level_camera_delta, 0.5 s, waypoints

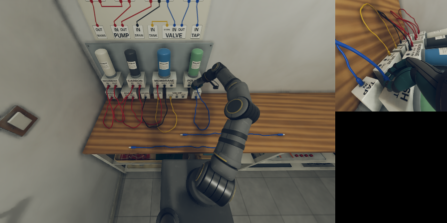R 211 534 636, 17 88 44, -98 17 4, 9, tips 12 28 104, 21 50 106, 6 50 105. Base. Head 0 52. Camera 1538, 0 79 61, 100 0 0

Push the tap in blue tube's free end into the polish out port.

R500500507500500500491t503522491i497487495m499490495 B500500500
